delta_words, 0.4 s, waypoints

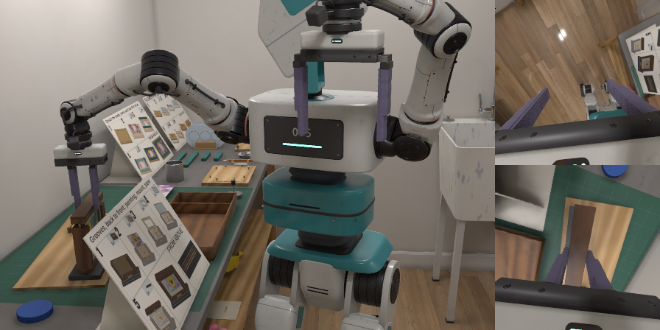R -456 525 1454, 0 100 0, -100 0 -1, 37. L 151 225 951, 0 100 0, -89 0 46, 128. Base. Camera 704, -1 28 96, 100 4 0

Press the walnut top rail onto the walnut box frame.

R right 1 down 12 close 10 L near 1 B500500500
